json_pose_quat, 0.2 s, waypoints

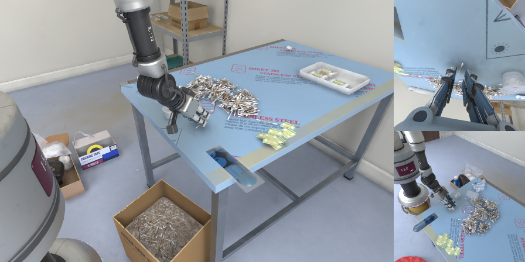R 619 83 685, 64 22 -73, -32 95 0, 22. Camera 223 -502 1157, 44 67 -60, 83 -56 -2
{"arm": {"position": [0.619, 0.083, 0.685], "rotation": [0.360, -0.153, 0.918, 0.060], "gripper": 0.022}}

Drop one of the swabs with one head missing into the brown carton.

{"arm": {"position": [0.619, 0.083, 0.680]}}
